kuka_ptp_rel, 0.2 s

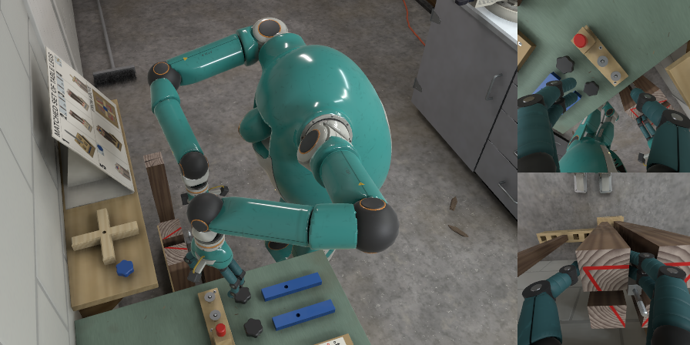R joints 100 17 -88 97 82 -77 8, 341 98 820, 0 -1 -100, -7 100 -1, 53, tips 0 -35 145, 12 36 147, -12 36 147. L joints 59 113 -41 121 -71 82 -10, 348 412 1005, 0 0 -100, 76 -65 0, 75, tips 0 47 145, 12 -45 147, -12 -45 147. Torso joints 456. Base. Camera 389 1019 1966, -16 -67 -72, -97 24 -1

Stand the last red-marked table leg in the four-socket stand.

R: PTP_REL {A1 -0.10, A2 -0.05, A3 -0.07, A4 -0.12, A5 -0.07, A6 0.06, A7 -0.07}
R: GRIP(38.6)
R: SET_thumb({thumb_x 0.0, thumb_y -2.4, thumb_z 1.4})
R: SET_index({index_x 0.0, index_y 1.9, index_z 0.6})
R: SET_middle({middle_x 0.0, middle_y 1.9, middle_z 0.6})
L: PTP_REL {A1 0.20, A2 -1.06, A3 0.39, A4 -0.17, A5 -0.47, A6 0.74, A7 1.54}
L: GRIP(75.2)
